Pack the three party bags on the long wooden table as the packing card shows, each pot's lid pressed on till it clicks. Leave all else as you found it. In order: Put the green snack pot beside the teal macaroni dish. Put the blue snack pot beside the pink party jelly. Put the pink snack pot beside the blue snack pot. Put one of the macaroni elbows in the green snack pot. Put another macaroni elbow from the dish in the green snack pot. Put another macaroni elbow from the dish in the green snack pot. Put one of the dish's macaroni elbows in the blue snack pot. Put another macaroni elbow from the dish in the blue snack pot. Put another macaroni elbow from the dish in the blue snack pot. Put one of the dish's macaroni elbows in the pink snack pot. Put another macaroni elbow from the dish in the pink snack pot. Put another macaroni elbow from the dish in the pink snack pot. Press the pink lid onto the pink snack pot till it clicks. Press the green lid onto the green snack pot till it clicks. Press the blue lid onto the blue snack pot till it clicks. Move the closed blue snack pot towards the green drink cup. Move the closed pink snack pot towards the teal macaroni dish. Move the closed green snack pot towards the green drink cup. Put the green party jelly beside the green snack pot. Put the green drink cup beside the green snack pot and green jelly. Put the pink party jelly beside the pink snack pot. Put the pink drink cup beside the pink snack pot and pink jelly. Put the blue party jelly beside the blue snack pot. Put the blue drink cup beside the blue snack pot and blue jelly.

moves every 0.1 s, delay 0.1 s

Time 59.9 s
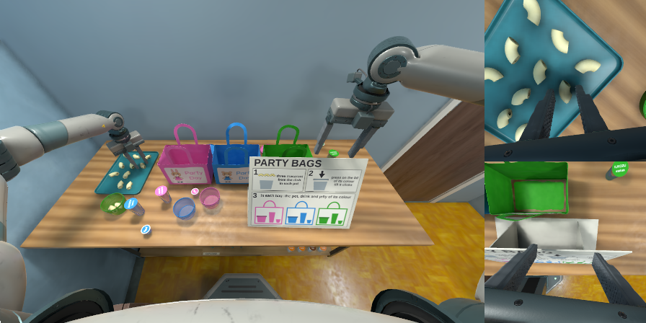C549 R576596338500600500599500484096e647536291 L374661382500600500570500572036e361564303 E500549

hold
hold
L501499499501500500481
hold
hold
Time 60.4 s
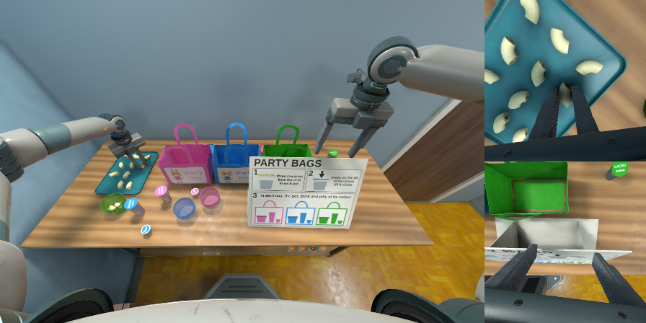C549 R576596338500600500599500484096e647536291 L374664383500600501570500572021e361566303 E500549

L500499499
L500497499
L500487499500500500496
L500474498
L500459493
L500451483
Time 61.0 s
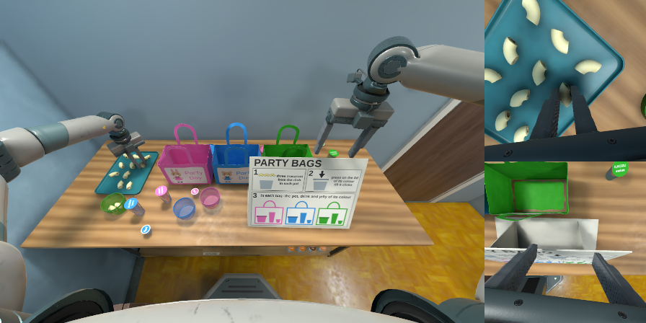C549 R576596338500600500599500484096e647536291 L374660383499600501570500572020e360564302 E500549

L499457466e477475473
L498470448e470481458
L497482436
L497488431
L498492430
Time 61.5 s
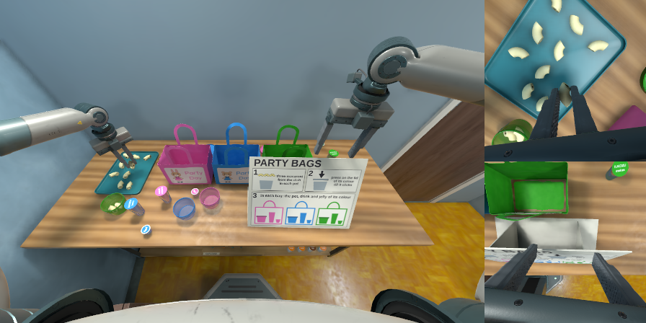C549 R576597338500600500599500484096e647536291 L373645365499600502570500572020e346556283 E500549

L498495429
L498498430
L498501432
L498502442
L499502455
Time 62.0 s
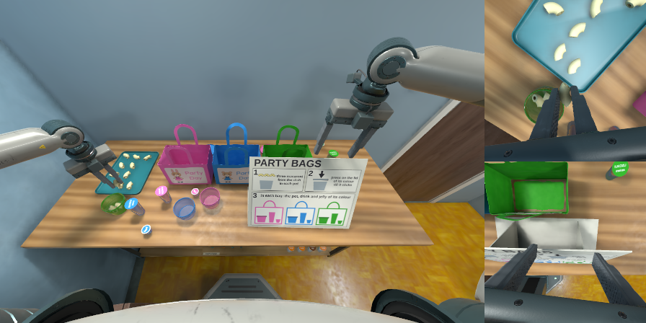C549 R576597338500600500599500484096e647536291 L371644340499600502570499572020e338555263 E500549

L500501472
hold
hold
hold
hold
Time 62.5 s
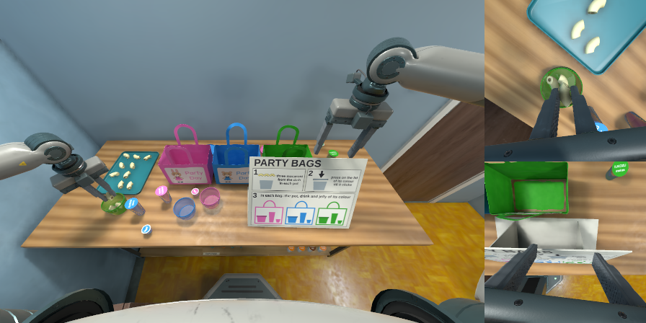C549 R576597338500600500599500484096e647536292 L371645328500600501570500572020e336556253 E500549

hold
hold
L500511499
L501522499499500500500
L501530498
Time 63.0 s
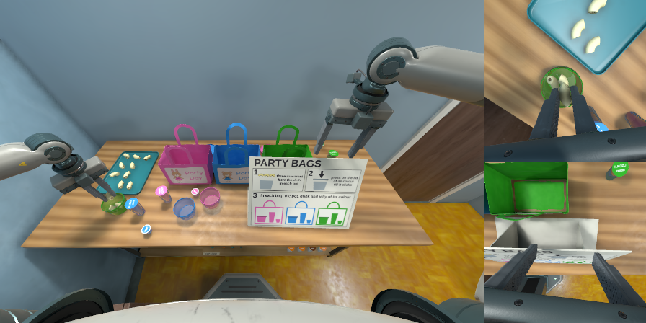C549 R576597338500600500599500484096e647536292 L371646328500600501570500572020e336556253 E500549

L501528499500500500510
L500519499500500500506
L500509499
hold
hold
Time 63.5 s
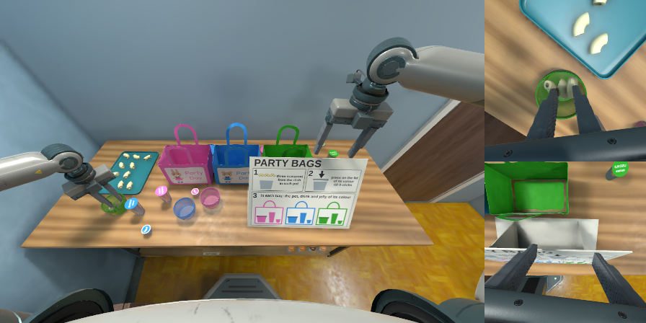C549 R576597338500600500599500484096e648536292 L371656328500600499570501572026e336558256 E500549

hold
L501487499
L501476501
L499468509501502500500
L497470519500504500500
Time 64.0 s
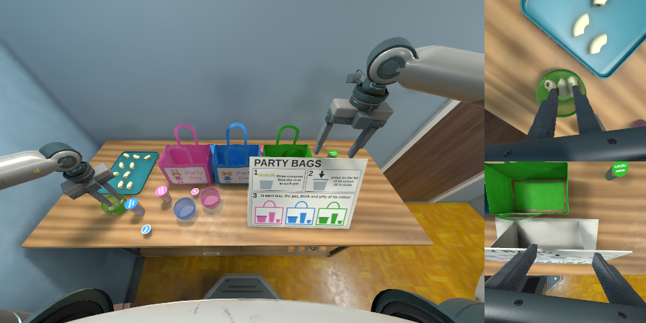C549 R576597338500600500599500484096e648536291 L371653328500600500570501572026e336557256 E500549

L493479537500506500500e506495530
L490490553500508500510e512495546
L488497564500509500500
L487501567501510500500
L487503567501510500500
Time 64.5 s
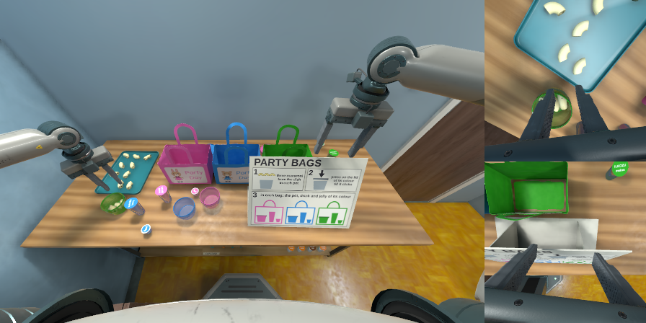C549 R576596338500600500599500484096e647536292 L368645344500600499576500565036e339555267 E500549

L487505566501510501500
L487505567501510501500
L488506565501510501500
L490505555501509501500
L493504542502507501500
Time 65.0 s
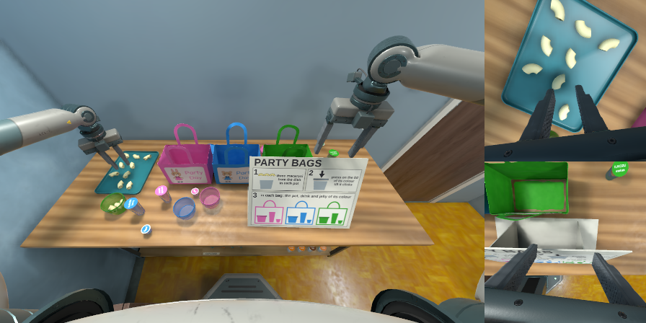C549 R576596338500600501599500484096e647536291 L362647373501600499584500554036e351557291 E500549

L495502524
hold
L499499502
hold
hold
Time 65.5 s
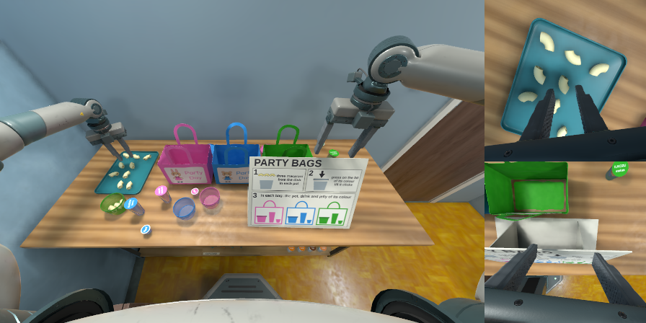C549 R576596338500600501599500484096e647536291 L360648384500600500588500548036e358560300 E500549

hold
L500502499500503500500
L499506499499507500500
L498516498499510500500e508506509
L499525498500510501500
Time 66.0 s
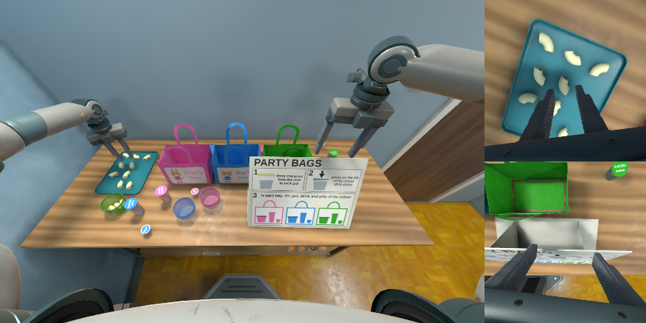C549 R576596338500600500599500484096e647536291 L360649384500600500589500546036e358560300 E500549

L499529498500507501500
L500528499
L500524499
L500519499
L501512499
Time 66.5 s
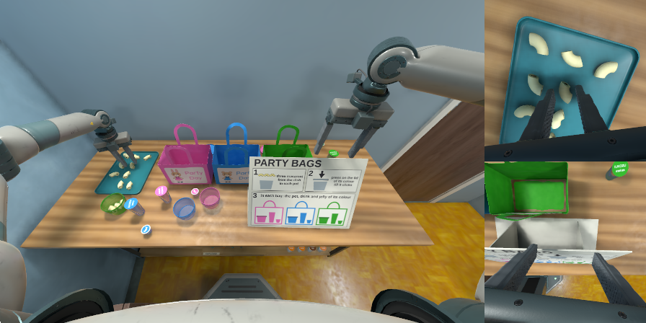C549 R576597338500600500599500484096e647536291 L360661384499600500593501537036e361565303 E500549

hold
hold
L500499499500500500481
hold
hold
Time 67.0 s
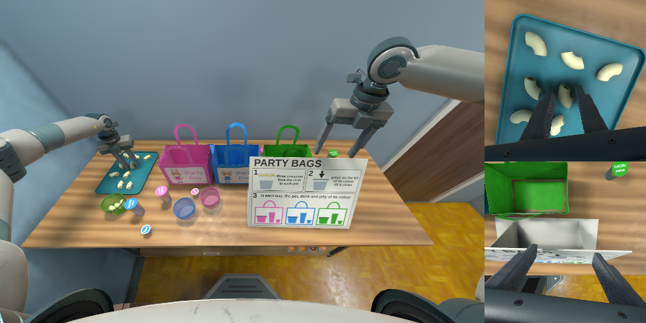C549 R576596338500600500599500484096e647536291 L360664384499600500593501537034e362567303 E500549

hold
L501497499
L501487498500500500495
L502474498
L505457495
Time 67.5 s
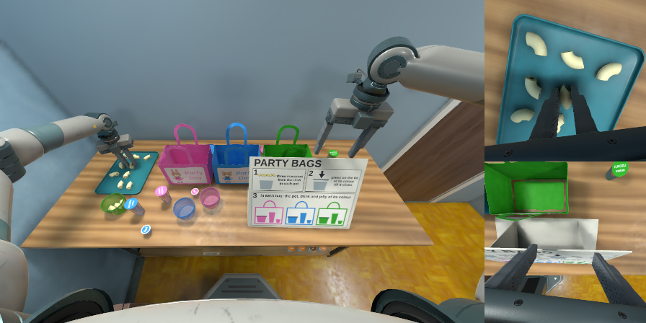C549 R576597338500600500599500484096e648536291 L360661384499600500593501537020e361565303 E500549

L512448490500499500500
L526452479500497500500
L540463469500495500500
L550473462500494499500
L554478459499494499500
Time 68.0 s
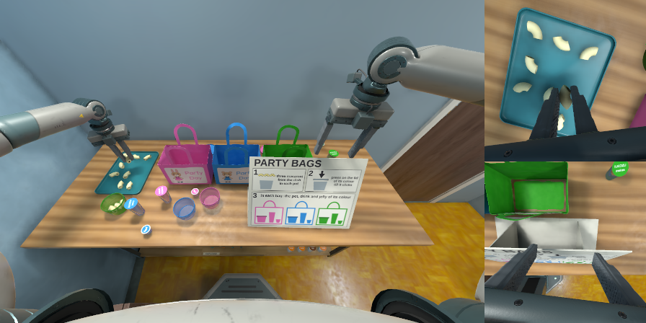C549 R576596338500600500599500484096e647536291 L369645377499600501591501540020e355557296 E500549

L556481458499494499500e489489485
L556482458499494499500e493490488
L556482458499494499500e496490493
L556481458499494499500
L556481458499493499500
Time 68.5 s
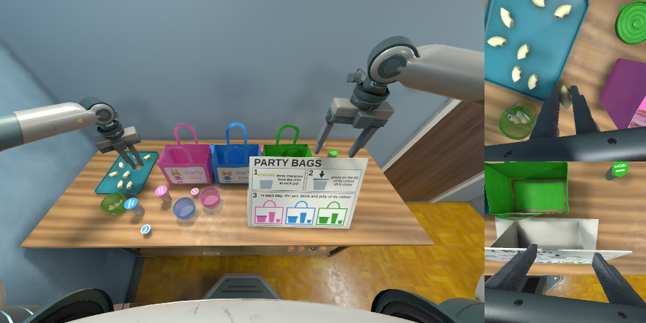C549 R576596338500600500599500484096e647536291 L391636360499600501588501548020e349552288 E500549

L556481458499493499500
L555482458499493499500
L556482459499494499500
L556487458499494499500e509493515
L557493458499494499500
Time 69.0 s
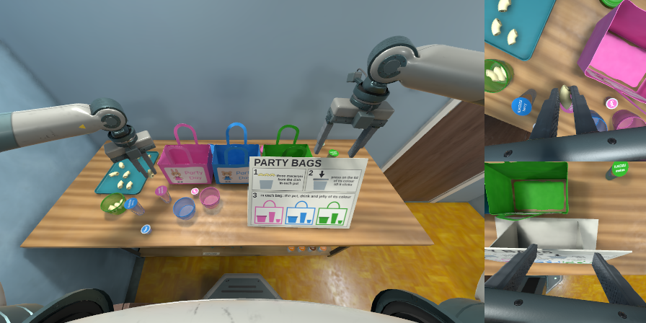C549 R576596338500600500599500484096e647536291 L414629343499600501582500557020e349549288 E500549

L556504458499494499500
L554515460499494499500
L549529463499494499500
L543539468499495499500e525520532
L534538474499496499500e523522527
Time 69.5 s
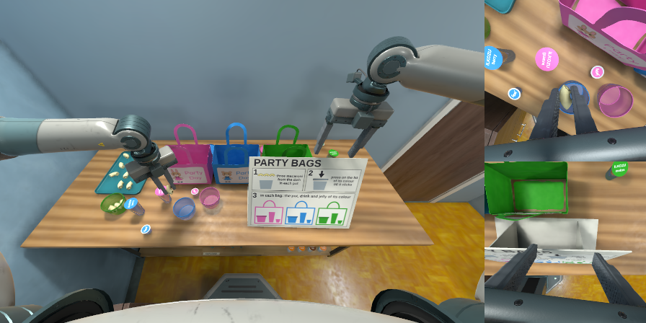C549 R576596338500600500599500484096e647536291 L436634327499600500577500564020e356551298 E500549

L525531480
L515518487
hold
L502502497
hold
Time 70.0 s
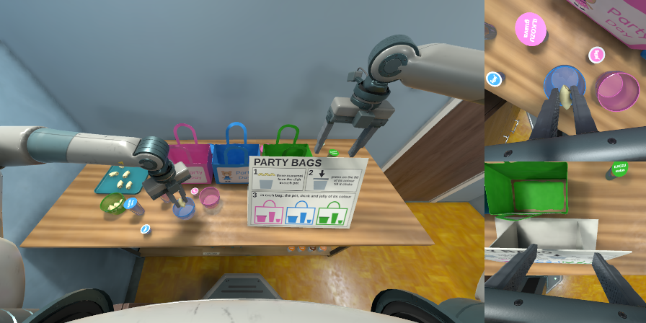C549 R576596338500600501599500484096e647536291 L444644320500600499575500566020e363557306 E500549

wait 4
L499500499
hold
hold
hold
L500509499
L499519499501499500500
L499532499
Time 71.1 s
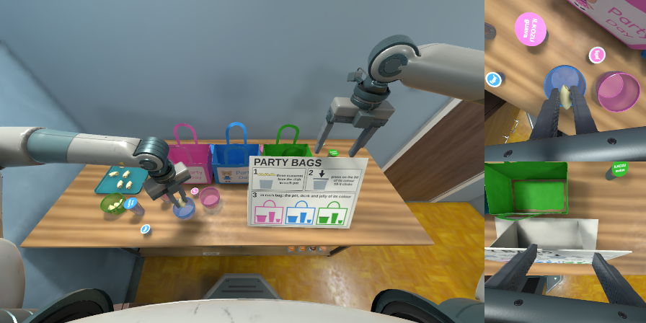C549 R576596338500600500599500484096e647536291 L444645320500600499575500566020e362557306 E500549

L499539499
L499537499
L500529498501500500510e506515503
L500517499501500500506e505507503
Le503503502
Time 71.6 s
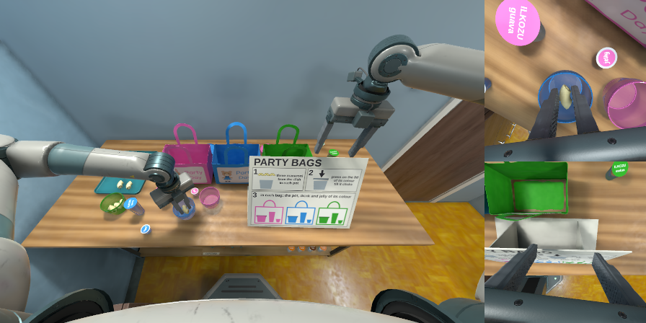C549 R576596338500600500599500484096e647536291 L443659320500600500575500566030e364566306 E500549

hold
L499500499500500500500
L499499499
hold
L500499499
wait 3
L500488499
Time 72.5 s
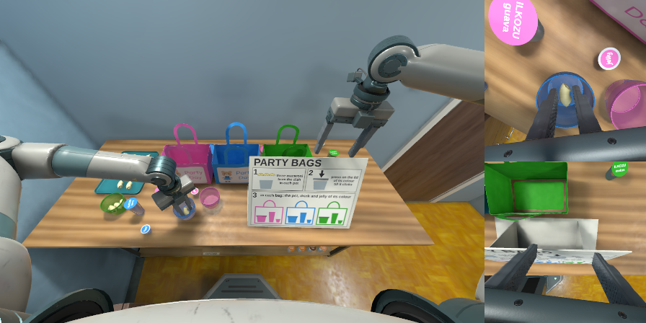C549 R576596338500600500599500484096e647536291 L443661320500600500575500566026e364567306 E500549

L500475499
L499458500
L495447501500501500500
L482447507500506500500
L467456513500510500500e476468474
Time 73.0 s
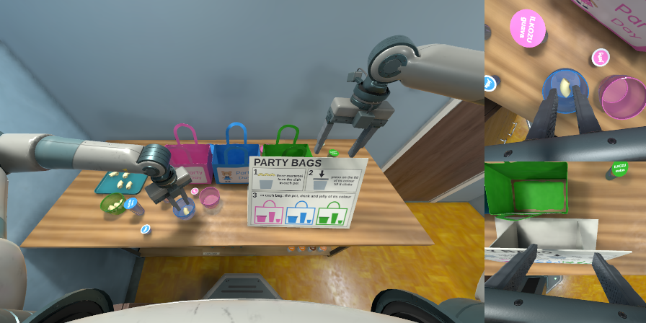C549 R576596338500600500599500484096e647536291 L441645321500600501576500565026e361558304 E500549

L452471519500515500500
L443483523500517500510
L439492525499518500500
L438497526500518501500
R500499499 L438498526500519501500
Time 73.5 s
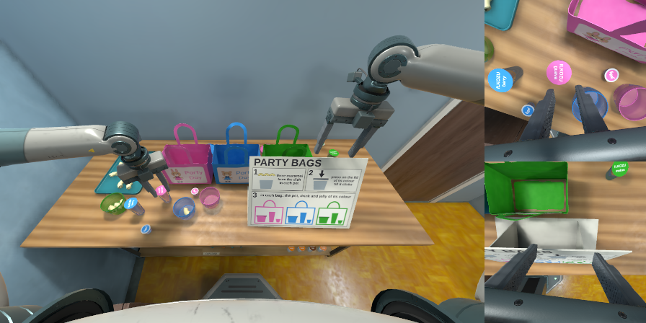C549 R576596338500600501599500484096e647536291 L422637330501600500588500548036e351552291 E500549

L439500525500519501500
L439504525500519501500e489499477
L439509525501519500500e492500482
L440514525501519500500
L440517525501518501500
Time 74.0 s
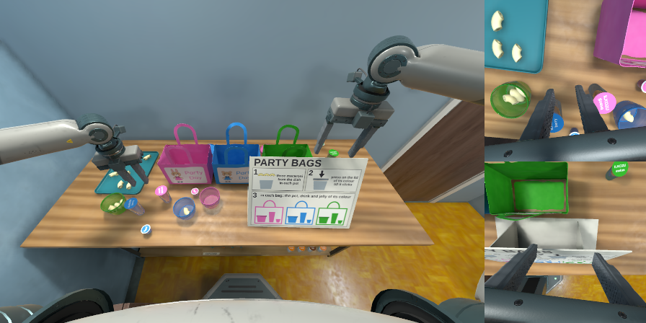C549 R576596338500600501599500484096e647536291 L397639342501600500598499522036e344552278 E500549

L441519524501518501500
L443518523501517501500
L452515519501515501500
L464512515501512501500
L479507509
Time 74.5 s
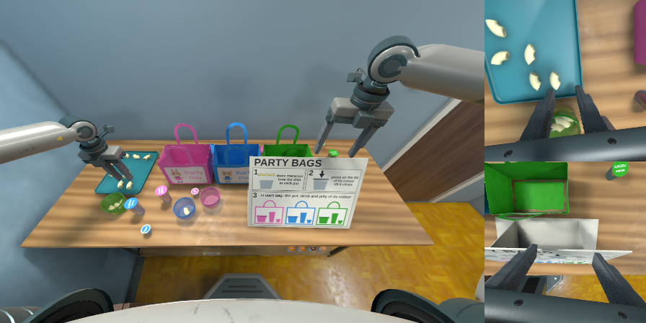C549 R576596338500600500599500484096e648536291 L374647352501600500600499498036e343554275 E500549

hold
hold
hold
hold
hold
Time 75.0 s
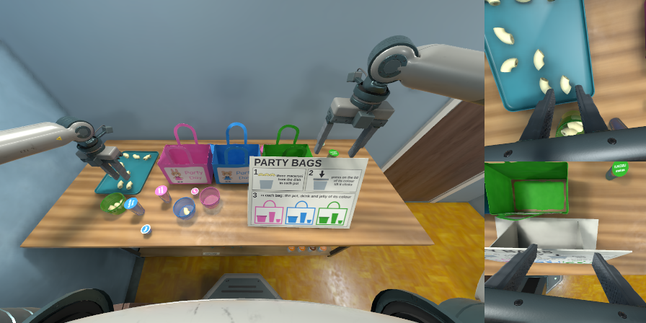C549 R576596338500600500599500484096e647536291 L370648353500600500600500493036e343555276 E500549

hold
L501498499
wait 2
L501510499499499500500
L502522499499497500500
L502531499499496501500e506509512
L502532500500496501500e506508512
L501528500
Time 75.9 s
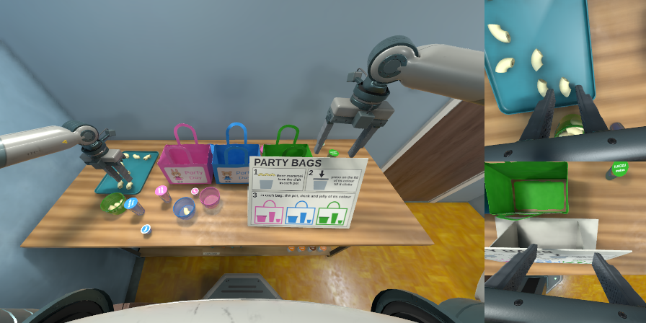C549 R576596338500600501599500484096e647536291 L370654354500600499600500496036e344557278 E500549

L501523499
L501514499
hold
hold
L500499499500500500481
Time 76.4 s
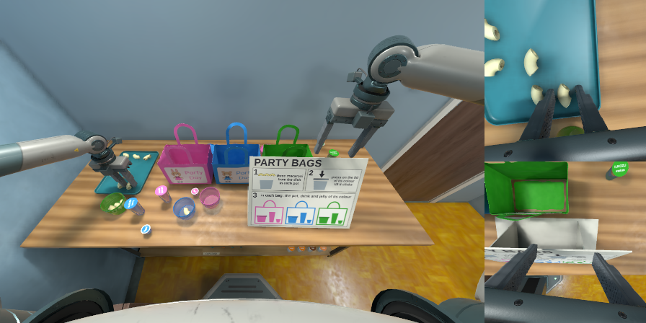C549 R576596338500600500599500484096e647536291 L370663354499600499600501498036e345560281 E500549

hold
hold
hold
L501497499
L501488499500500500496
L501476499
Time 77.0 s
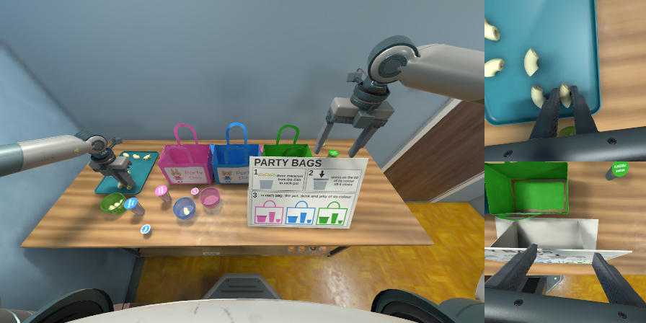C549 R576596338500600500599500484096e647536291 L370663354499600499600501498020e345560281 E500549

L504460497
L510450494500499500500
L525453488500496500500
L539461481500494500500
L551471476499492500500e500490501
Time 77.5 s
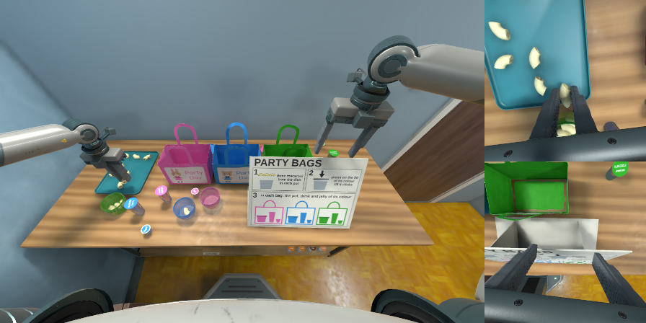C549 R576596338500600500599500484096e648536291 L373648352500600500600500500020e343555277 E500549

L556476473499492500500e501491505
Re499499501 L558480472499491499500e504492509
L558483472499491499500e506494513
L559485472499491499500e507494516
L560488471499491499500
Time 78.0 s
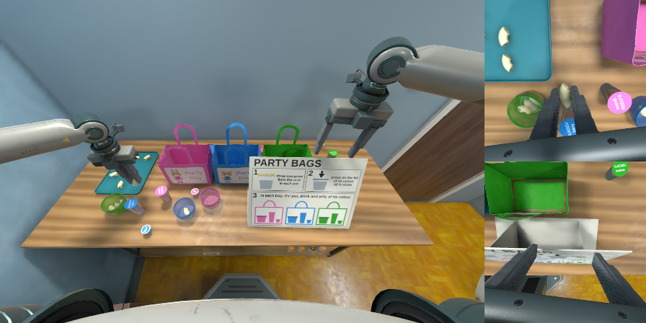C549 R576596338500600500599500484096e647536291 L395639342499600500599501512020e343552277 E500549

L560493471500491499500
L561497471500491499500
L560500471499491500500
L560502471499491500500
L558510472499492499500e528505542
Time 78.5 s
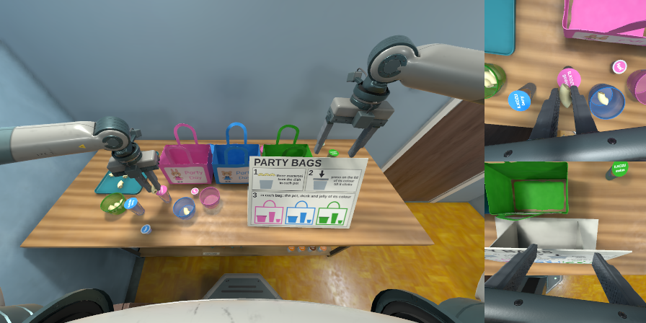C549 R576596338500600500599500484096e647536291 L423636329499600500596501526020e351551291 E500549

L554517473500492499500
L543521479500494499500
L531520484500495499500
L517514490
hold
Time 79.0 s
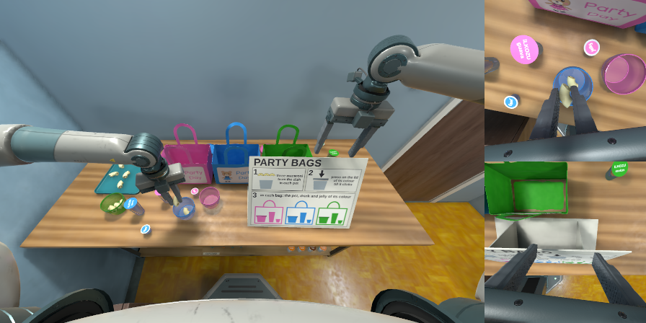C549 R576596338500600500599500484096e647536291 L440642320499600499594501535020e360555303 E500549

L502501498
hold
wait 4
L499500499
hold
hold
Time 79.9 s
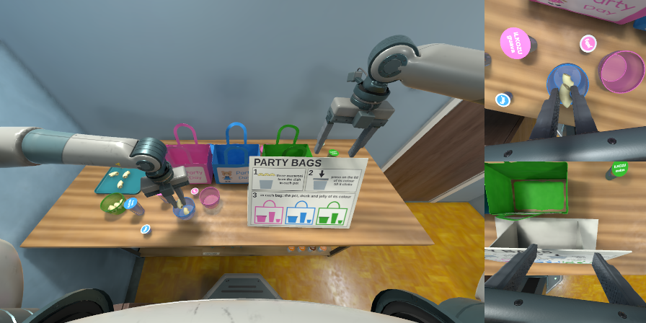C549 R576596338500600500599500484096e647536291 L442644319500600499593500536020e361556305 E500549

L499506499
L499514499
L499523499501500500500
L499528499
L499526499
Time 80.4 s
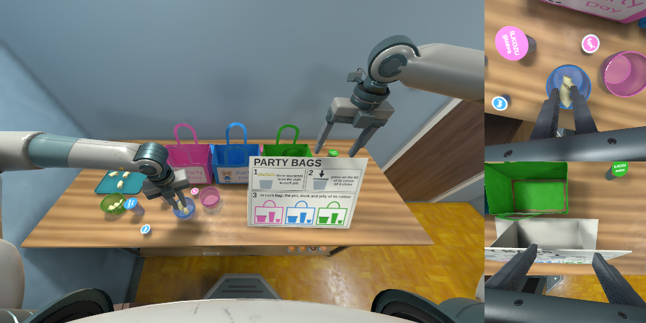C549 R576596338500600500599500484096e647536291 L442650319500600500593500536020e362560305 E500549

L499521499501500500510
L499513499501500500506
hold
hold
hold
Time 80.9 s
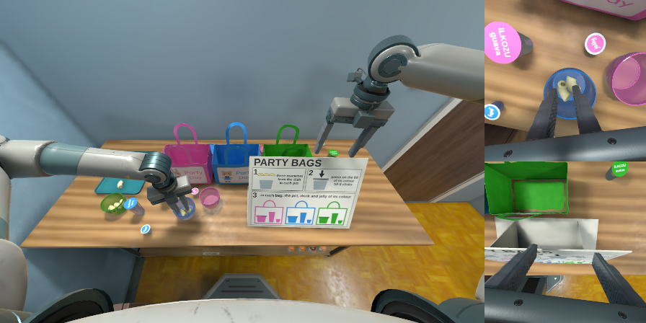C549 R576596338500600500599500484096e647536291 L442656319500600500593500536026e362564305 E500549

hold
hold
L500488499e501490502
L499475499
L493458502500501500500
L483450506
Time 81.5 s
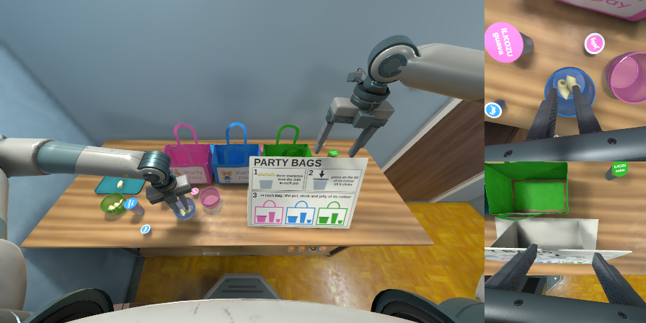C549 R576596338500600500599500484096e647536291 L442652319500600501593500536026e361559304 E500549

L467456513500503500500
L452469518500504500510
L441484522499505500500e469488455
L436493525499505500500e474493458
L435498525500505500500e478497461
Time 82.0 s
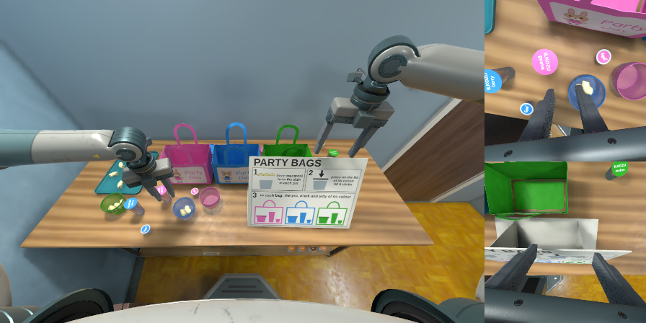C549 R576596338500600500599500484096e647536291 L428638325500600500595500532036e351552292 E500549

L435499526500506500500e482499465
L436502525500506501500e485501471
L435505525501506501500e489502475
L436509524501505501500e492503482
L436512525501505501500
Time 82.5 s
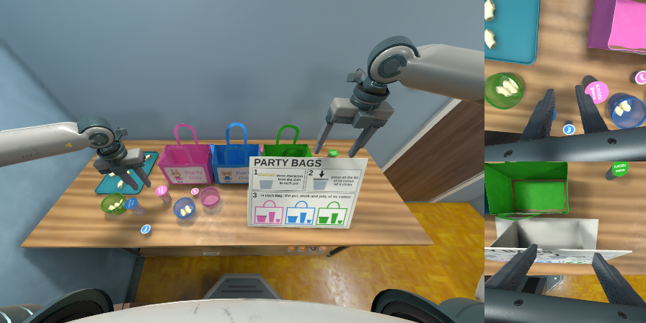C549 R576596338500600500599500484096e647536291 L401638337501600499597499524036e343552277 E500549

L437514525500505501500
L437515525500506501500
L438516524500506501500
L439515523501505501500
L449512520501504501500
